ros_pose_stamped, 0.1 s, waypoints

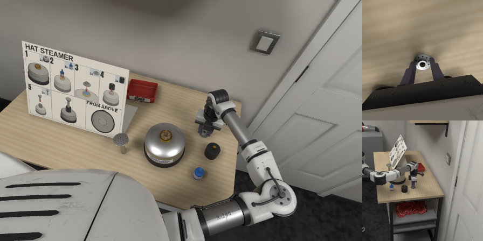R 737 -22 815, 0 0 -100, 15 -99 0, 36. Base. Camera 223 -55 1548, 57 17 -81, 44 -89 12
pose: {position: {x: 0.7374, y: -0.0222, z: 0.8155}, orientation: {x: 0.997, y: 0.076, z: 0.001, w: 0.002}}
gripper: {position: 0.0357}
base: {forward: 0.0000, left: 0.0000, turn_left: 0.000}

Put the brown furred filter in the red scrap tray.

pose: {position: {x: 0.7346, y: -0.0202, z: 0.8868}, orientation: {x: 0.997, y: 0.082, z: 0.000, w: 0.005}}
base: {forward: 0.0003, left: 0.0006, turn_left: 0.000}
